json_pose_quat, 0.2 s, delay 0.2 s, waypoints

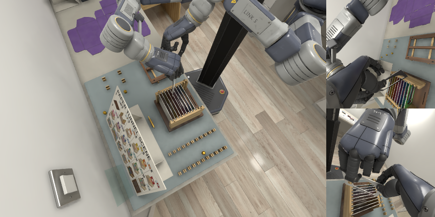R 477 -133 328, -7 18 -98, -33 92 20, 0, tips 15 42 123, 23 53 125, 7 54 125, -10 43 56, -22 42 51. L 400 -161 339, 28 19 -94, -33 94 10, 19, tips 15 -30 124, 23 -64 125, 6 -63 125, -10 -40 66, -22 -39 60. Base. Camera 760 -16 813, -29 -16 -94, -47 88 -1
{"right": {"position": [0.477, -0.133, 0.328], "rotation": [0.021, 0.168, -0.981, -0.096], "gripper": 0.000, "thumb": [0.015, 0.042, 0.123], "index": [0.023, 0.053, 0.125], "middle": [0.007, 0.054, 0.125], "ring": [-0.010, 0.043, 0.056], "little": [-0.022, 0.042, 0.051]}, "left": {"position": [0.400, -0.161, 0.339], "rotation": [0.157, -0.155, 0.972, 0.075], "gripper": 0.019, "thumb": [0.015, -0.030, 0.124], "index": [0.023, -0.064, 0.125], "middle": [0.006, -0.063, 0.125], "ring": [-0.010, -0.040, 0.066], "little": [-0.022, -0.039, 0.060]}, "base": [0.000, 0.000, 0.000]}

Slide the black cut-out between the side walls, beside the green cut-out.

{"right": {"position": [0.478, -0.133, 0.328], "rotation": [0.023, 0.168, -0.981, -0.098], "thumb": [0.018, 0.061, 0.114], "index": [0.021, 0.041, 0.120], "middle": [0.005, 0.045, 0.119], "ring": [-0.011, 0.042, 0.056], "little": [-0.021, 0.042, 0.051]}, "left": {"position": [0.408, -0.154, 0.311], "rotation": [0.156, -0.156, 0.972, 0.075], "gripper": 0.018, "little": [-0.021, -0.039, 0.060]}}
